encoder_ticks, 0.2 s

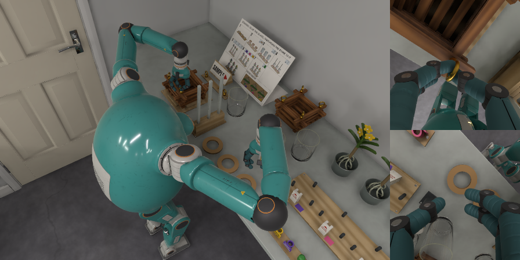R joints 95 102 -68 134 112 -90 -80, 306 -313 206, -1 -1 -100, -70 71 0, 25, tips 0 -22 146, 12 21 147, -12 20 146. L joints 66 85 -43 138 -81 93 12, 307 259 140, 0 0 -100, 53 -85 0, 1, tips 0 0 142, 12 -6 143, -12 -31 147. Torso joints 474. Base. Camera -232 -705 1178, 34 53 -78, 85 -53 1
3133,3212,1275,3573,3321,1029,1135,25,0,-22,146,12,21,147,-12,20,146,2801,3018,1560,3621,1130,3106,2186,1,0,0,142,12,-6,143,-12,-31,147,474,0,0,2048

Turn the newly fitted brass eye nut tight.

3134,3211,1275,3574,3321,1028,1137,25,0,-21,146,12,21,147,-12,21,146,2793,3024,1567,3624,1130,3108,2090,0,0,-17,130,12,3,138,-12,-32,147,474,0,0,2048
